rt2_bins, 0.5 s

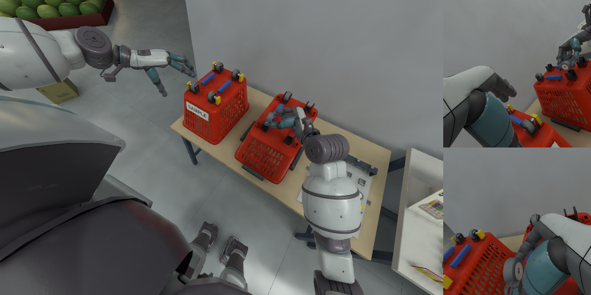R 576 34 321, 12 81 -57, 99 -15 -1, 26, tips 21 25 153, 22 87 155, 9 56 79. L 481 430 417, 31 -29 -91, -68 60 -42, 119, tips 21 14 152, 30 -130 154, 6 -130 154. Base. Camera 107 31 809, 43 23 -87, 47 -88 0

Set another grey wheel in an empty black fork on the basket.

0 128 128 121 129 128 129 231 128 128 128 128 128 128 128 128 128 128 128 128 128 128 128 0 128 128 128 128 128 128 128 128 128 128 128 128
